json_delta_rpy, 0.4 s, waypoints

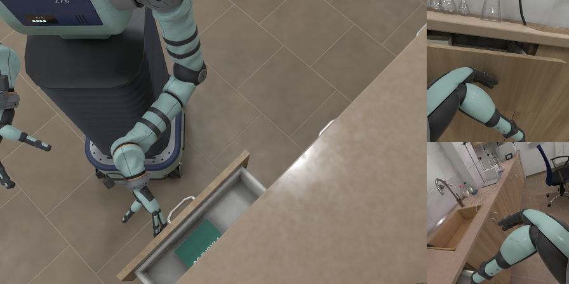R 445 -4 1167, 60 68 -41, 68 -71 -18, 81, tips 13 -10 103, 18 89 104, 3 90 105. L 524 156 811, 72 -33 -61, -42 -91 -1, 81, tips 13 10 103, 17 -88 105, 4 -90 105. Camera 649 359 1952, -30 -1 -95, 0 100 -1

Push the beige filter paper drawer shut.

{"right": {"position": {"x": 0.5, "y": 0.5, "z": -0.1}}, "left": {"position": {"x": 51.3, "y": 45.5, "z": 0.5}, "rotation": {"roll": -0.2, "pitch": -0.7, "yaw": 7.4}, "thumb": {"thumb_x": 0.1, "thumb_y": 0.0, "thumb_z": 0.1}, "index": {"index_x": 1.0, "index_y": -2.8, "index_z": -1.0}, "middle": {"middle_x": 0.5, "middle_y": -4.1, "middle_z": -1.3}}}
